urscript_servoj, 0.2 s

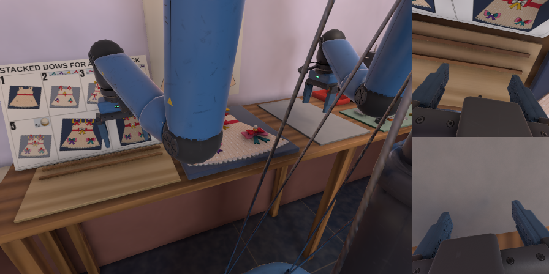R joints 26 0 112 0 -112 66, 391 -368 69, 0 0 -100, -100 3 0, 94. L joints 20 1 111 1 -112 -22, 410 330 71, 0 -2 -100, -4 -100 2, 94. Torso joints 747. Base. Camera -182 334 389, 80 -33 -50, -39 -92 -1
servoj([0.4525, 0.0017, 1.9478, -0.0033, -1.9495, 1.1485]) # right
rq_move(0) # right
servoj([0.3460, 0.0142, 1.9374, 0.0193, -1.9582, -0.3753]) # left
rq_move(0) # left
set_torso([0.747])
set_base([0.000, 0.000, 0.0000])

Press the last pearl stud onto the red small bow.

servoj([0.4482, 0.0719, 1.8629, 0.0087, -1.9396, -0.4814]) # left
set_base([0.000, 0.000, -0.0001])
